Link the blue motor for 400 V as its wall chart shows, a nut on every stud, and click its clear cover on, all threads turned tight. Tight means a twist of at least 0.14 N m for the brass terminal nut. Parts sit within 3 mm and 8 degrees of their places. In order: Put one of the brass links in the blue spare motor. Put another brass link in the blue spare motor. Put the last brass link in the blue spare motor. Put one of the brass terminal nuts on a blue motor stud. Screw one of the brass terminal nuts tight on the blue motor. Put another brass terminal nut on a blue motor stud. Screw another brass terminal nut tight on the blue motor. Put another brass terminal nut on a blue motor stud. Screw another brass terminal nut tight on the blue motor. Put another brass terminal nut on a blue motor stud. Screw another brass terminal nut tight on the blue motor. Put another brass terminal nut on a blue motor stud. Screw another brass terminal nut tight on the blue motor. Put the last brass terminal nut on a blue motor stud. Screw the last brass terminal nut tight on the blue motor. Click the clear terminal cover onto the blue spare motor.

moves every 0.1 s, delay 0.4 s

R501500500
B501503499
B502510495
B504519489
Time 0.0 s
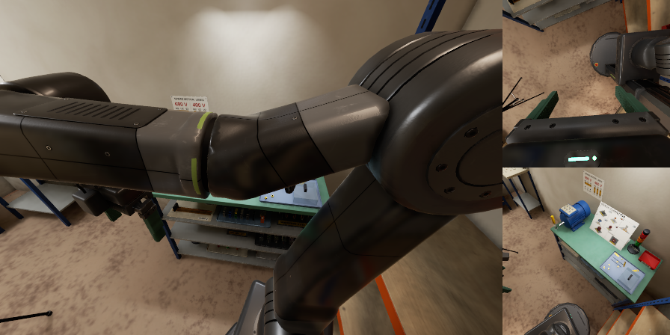C536 R440577303500600500593500462110e529512279

B506529484
B509539480
B511547475
B513553471
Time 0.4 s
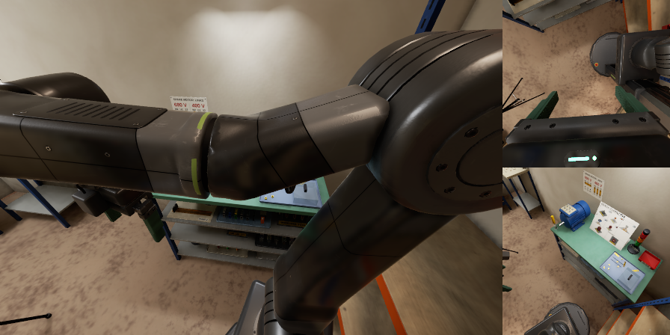C536 R440577303500600500593500462110e529512280

R500500502 B514558468
B515563466
B516566465
B516567464
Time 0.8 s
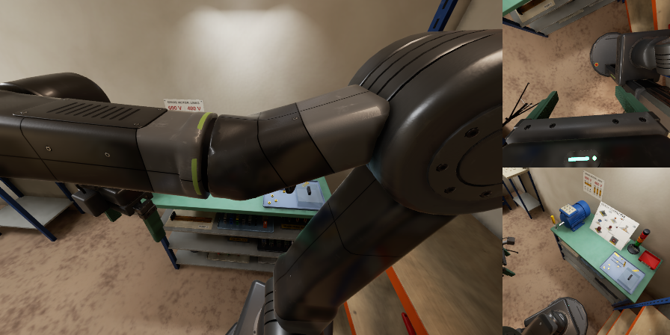C536 R440577303500600500593500462110e531512278

B516567464
B516566464
B516563466
B514558468
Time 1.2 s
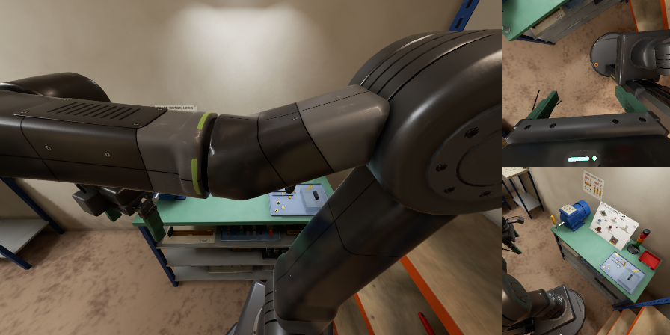C536 R440577303500600500593500462110e529512279

B512552472
B511545475
B509537480
B506528485
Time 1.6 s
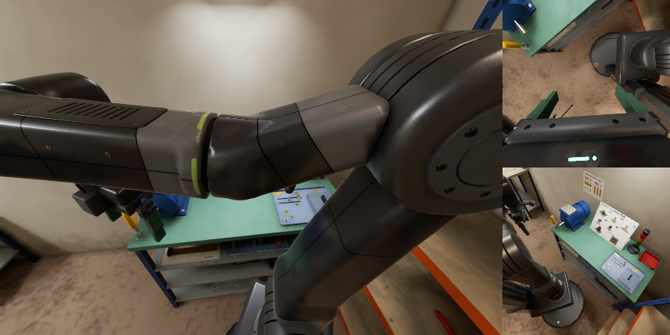C536 R440577303500600500593500462110e530512279

B504519490
B502509495
hold
hold
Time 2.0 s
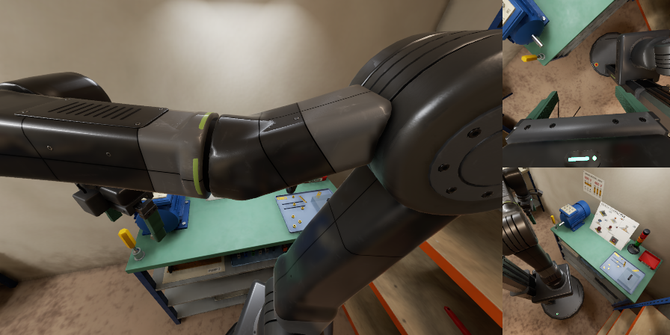C537 R441577303500600500593500462110e530512279

hold
hold
hold
hold
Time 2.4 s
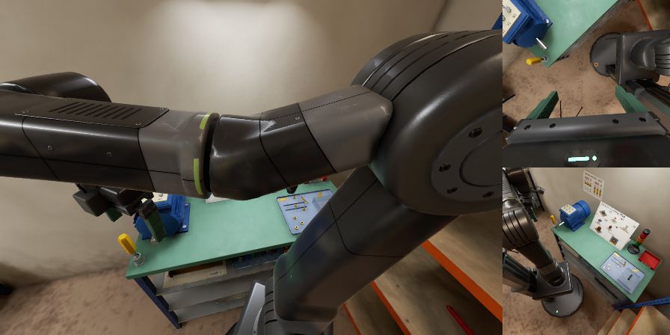C536 R441577303500600500593500462110e530512279

R510501507
R521503515
R534505525500499500500
R543507532
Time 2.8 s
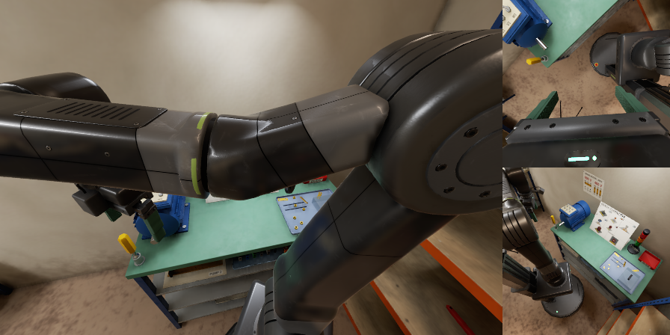C536 R440577303500600500593500462110e529512279

R548508536
R550509538
R551509538500501500500
R551509538
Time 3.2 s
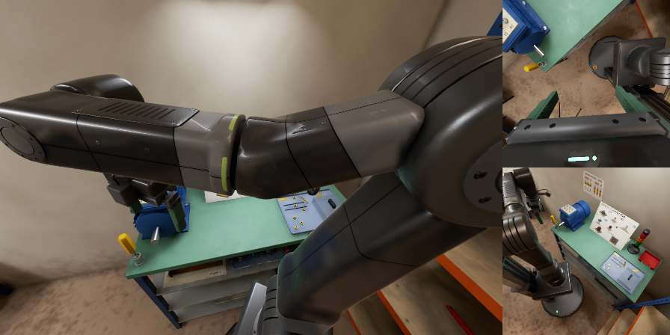C536 R453579313500600500593500463110e537513276

R551510538501502499500
R551510539501502499500
R551510539
R551510539501501499500
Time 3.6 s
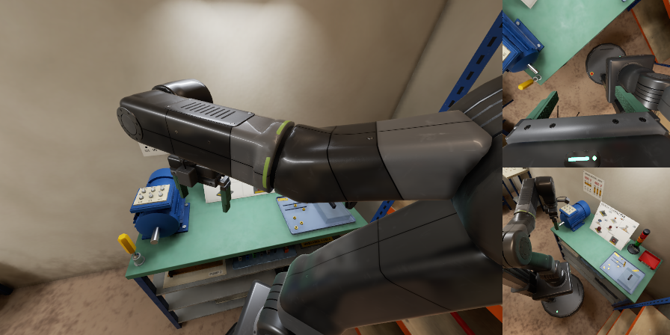C536 R474583329499600499593500462110e540514266

R551511539501500499500
R550511539501498499500
R550512539501496499500
R551512539500495499500
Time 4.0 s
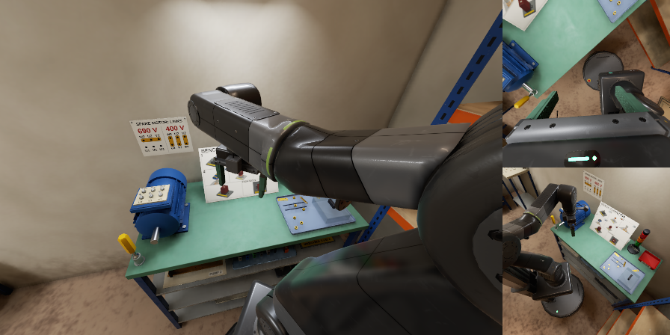C536 R495588345499600499592500460110e531514261

R551513539500493499500
R551513539501491499500
R551514539501490499500
R551514538501489499500
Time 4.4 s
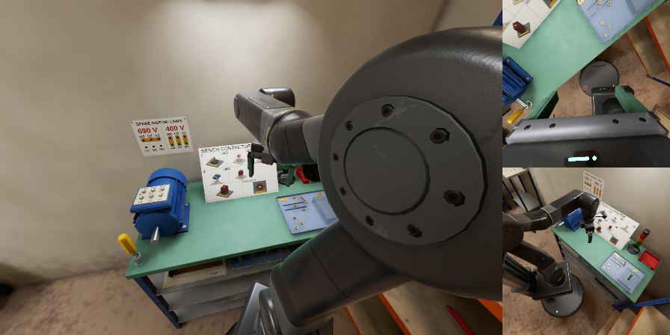C536 R517592361499600499594501465110e521512272

R550515538501488499500
R550516538500487499500
R549517538500487499500
R549518538501487499500
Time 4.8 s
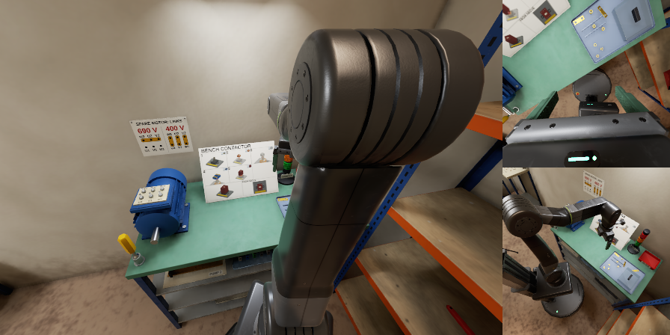C536 R538598377499600500598501478110e519512291

R549520537501487499500
R547523536500487499500
R543526533500488500500
R537528528501489500500
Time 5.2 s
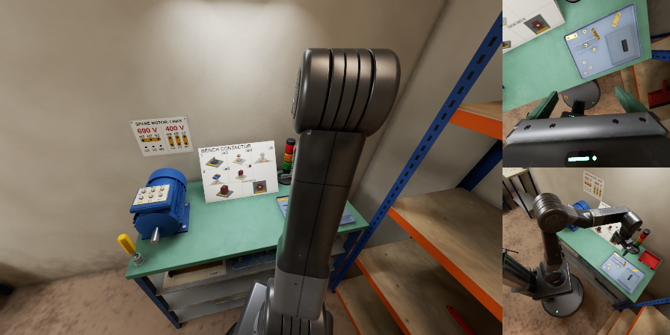C537 R559606393499600500600501497110e526517312

R525525519501491499500
R513520510501493499500
R504511503
R501504500
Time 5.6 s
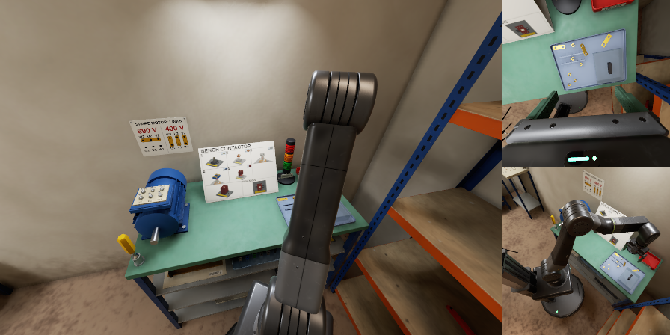C537 R577617407499600499599501515110e535526331

hold
hold
hold
hold
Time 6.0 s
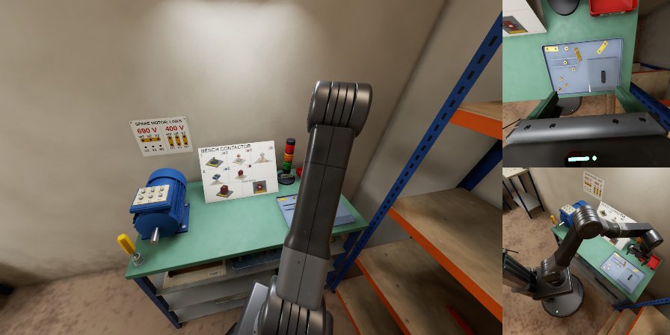C537 R581622409500600500598500521110e538529335

R499499499
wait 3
R505506507500500500460
R510515516500501500460
R516529526500502500460
R520539531500502500460
R520548531500502500460
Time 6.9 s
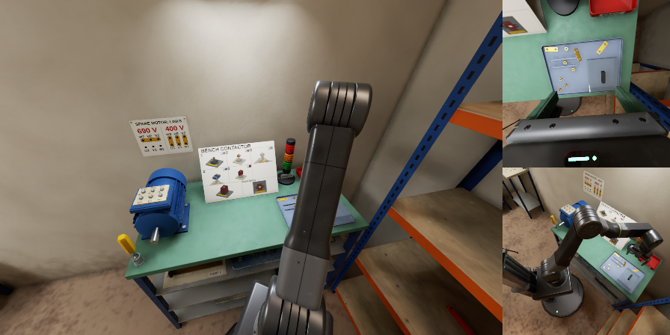C537 R581622410500600500598500521110e538530336

R518553527501505500464
R514557522501519499500
R511560518500533499500
R507559513500540500500
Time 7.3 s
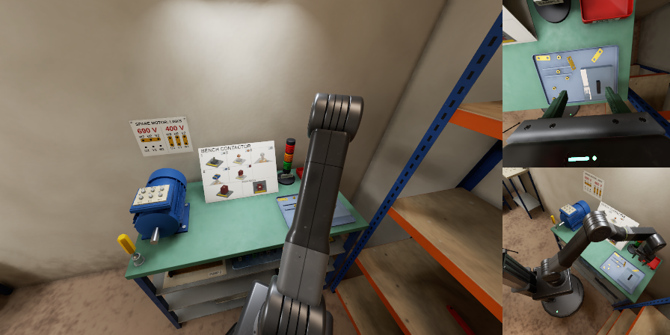C537 R588636422500600499598501519054e545543351

R505555508501539500500
R502542503501529499500
R501528500501517499500
R500513499501508500500
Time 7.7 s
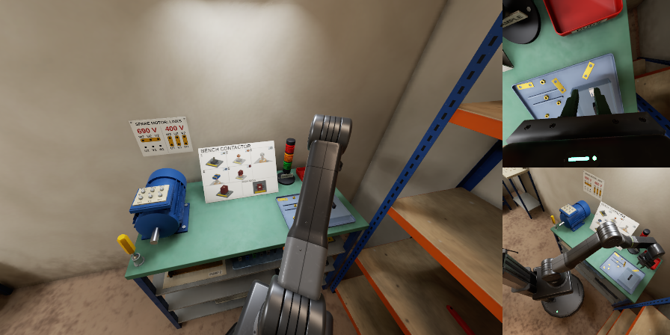C537 R594662431500600499599500485028e551560364

hold
hold
hold
hold
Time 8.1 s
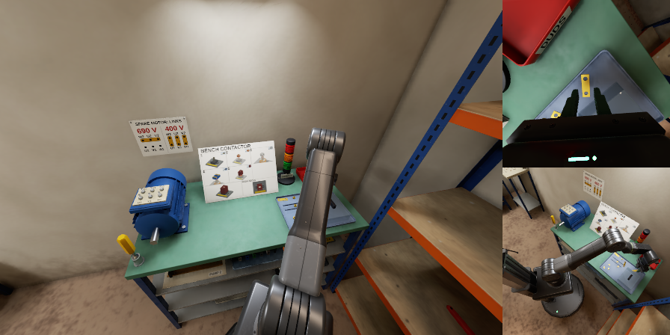C537 R595677432500600500587500451028e552567367

R499505500
R499510500
R499512500
R499509499
R499506499
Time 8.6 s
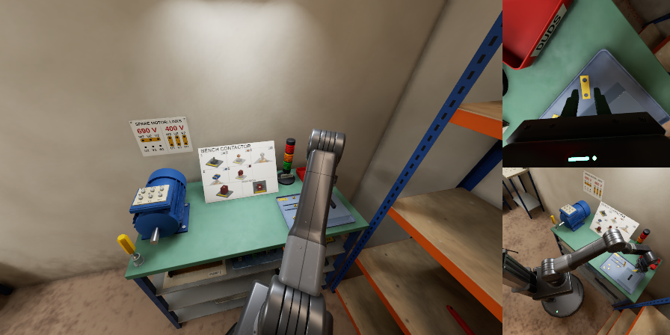C537 R595678432500600500586500449028e553568368

R499503499
hold
hold
R500499499500500499480
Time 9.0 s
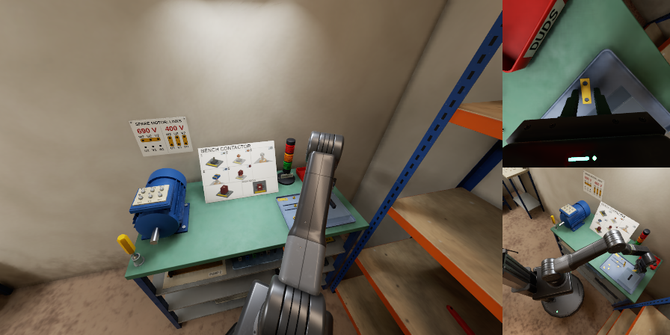C537 R595684432500600500586500449028e553571369

hold
R500499499500500500500
hold
hold
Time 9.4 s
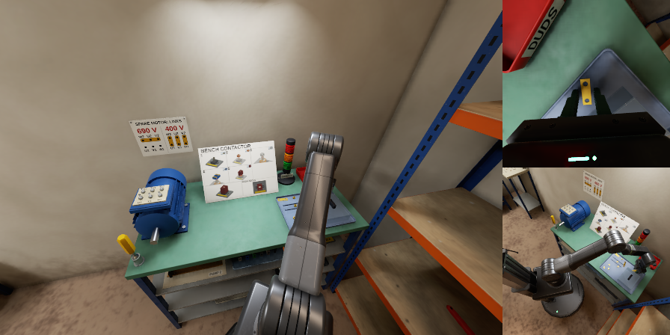C537 R595684432500600500586500449028e553571369

hold
hold
hold
R499488500
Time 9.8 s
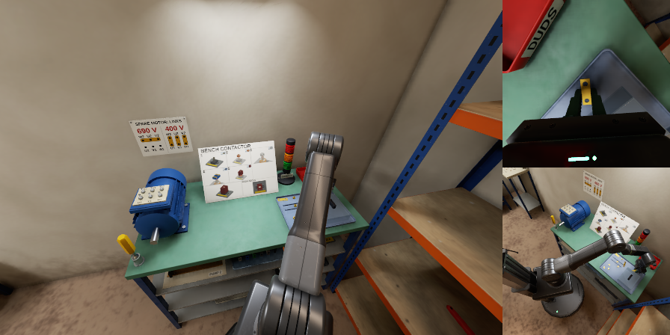C537 R595684432500600500586500449017e553571369

R498475499
R492462497
R483457494
R468458491500498500500
R454464488500496500500
R446469486500496500500
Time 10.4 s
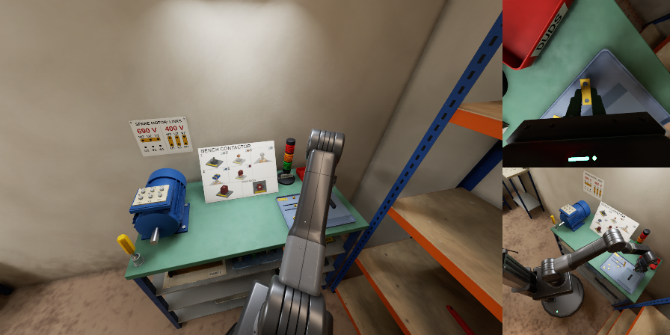C537 R593675432500600500586500449017e551565366

R444472485499496500500
R444474484499495501500
R443476484500495501500
R443477484500494500500
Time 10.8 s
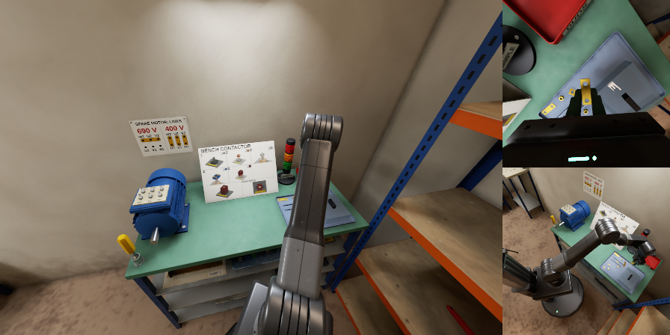C537 R579661428500600500588500452017e544553361

R442478484500494500500
R442479484500494501500
R443480483500494501500
R443480483499493500500
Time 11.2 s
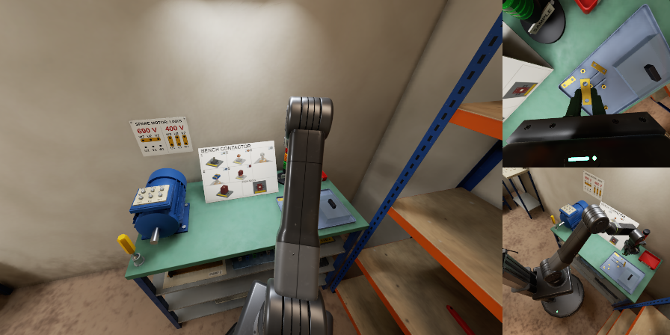C537 R552649421501600500592500460017e527537349

R442481484499493500500
R441481484500493501500
R442482484500492501500
R442482484500492501500
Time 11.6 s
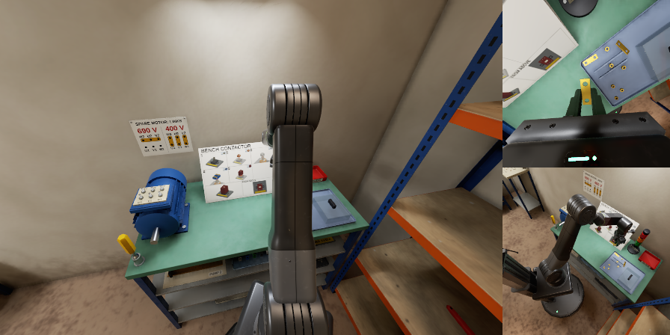C537 R527640415501600500595499469017e515529339

R442483483500492501500
R442482483500493500500
R442483483500493500500
R441484484500492501500
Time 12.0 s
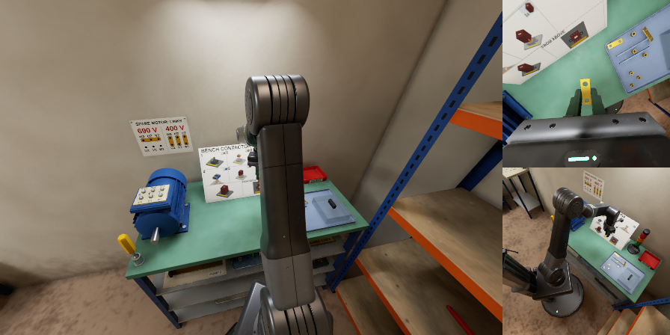C537 R505633409501600500598499478017e508525332

R441484484500492501500
R442484483500493501500
R442485483500493501500
R441485483500493500500
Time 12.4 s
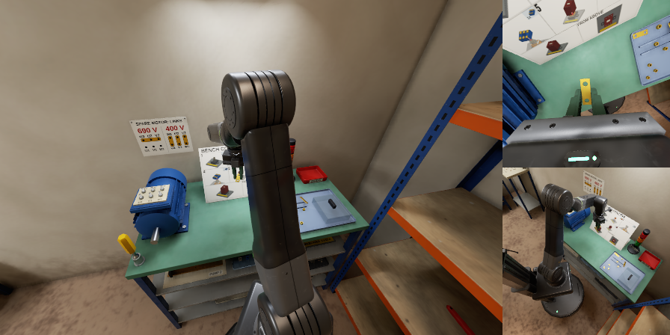C537 R476626401501600500600499491017e497523323

R441486484499493500500
R441486484499493501500
R442487484500494501500
R441488483500494501500
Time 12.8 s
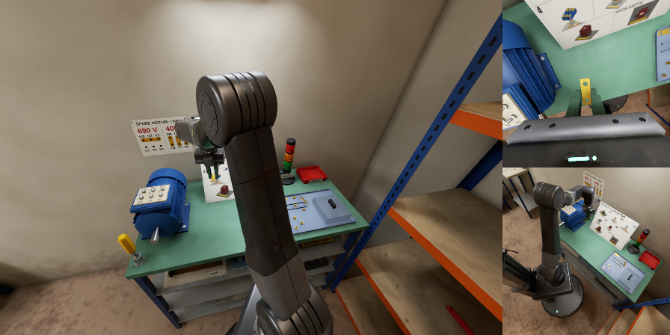C537 R451619395501600500600499502017e489523319

R441488483500494501500
R441489484500495500500
R441491484500495500500
R443494484500495501500
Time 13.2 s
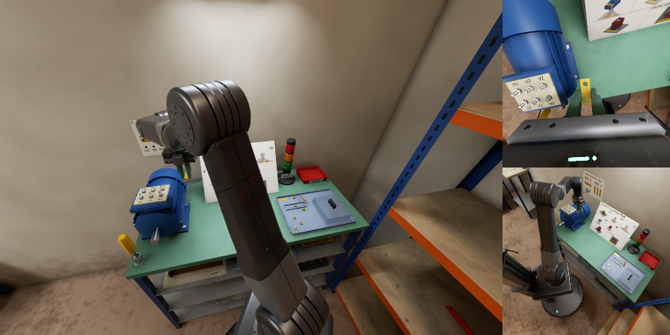C537 R425614388500600500599500511017e478527317

R449496485500496501500
R463501489
R477505494500499501500
R490504497500499501500
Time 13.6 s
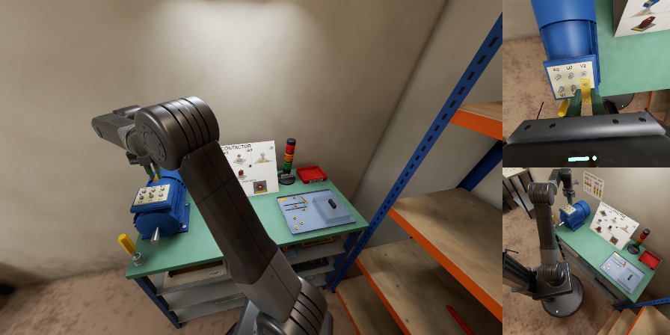C537 R399610381501600500598499519017e465534317

hold
hold
hold
hold
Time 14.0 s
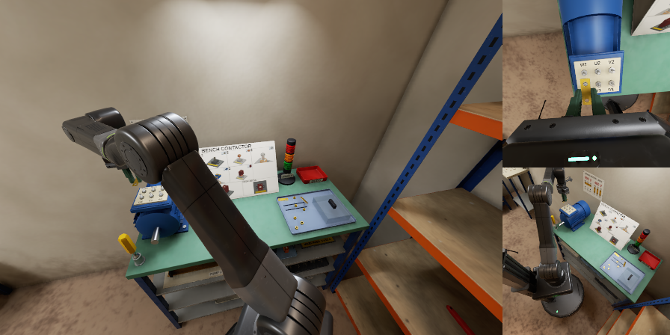C537 R388611378500600500598500521017e458539317

hold
R502500500
R503500500
R503499500
hold
R501499500
